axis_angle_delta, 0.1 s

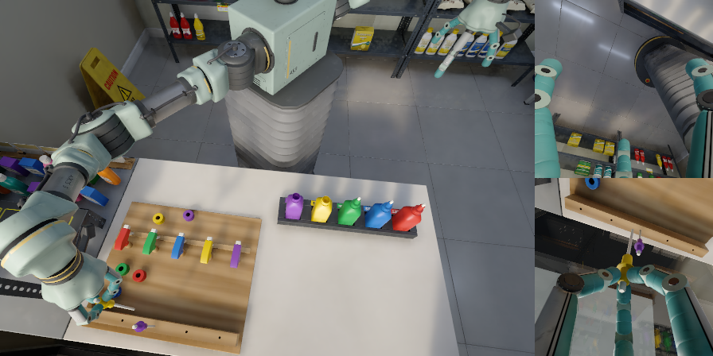R 251 -801 305, 11 -25 -96, 92 40 0, 10, tips 0 -13 145, 11 6 145, -11 7 145. L 451 199 416, 0 0 -100, 0 -100 0, 142, tips 0 82 147, 71 -41 147, -71 -41 147. Base. Camera 526 -591 879, -34 34 -88, 72 69 -1

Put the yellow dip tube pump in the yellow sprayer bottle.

right position: 2.7 8.7 0.4; rotation: 0.08 0.08 0.99 9.6; gripper: 0.0; thumb: 0.0 0.5 -0.2; index: -0.7 -0.4 -0.4; middle: 0.7 -0.4 -0.4
left position: 0.0 0.0 0.0; rotation: -0.60 -0.79 -0.10 0.1
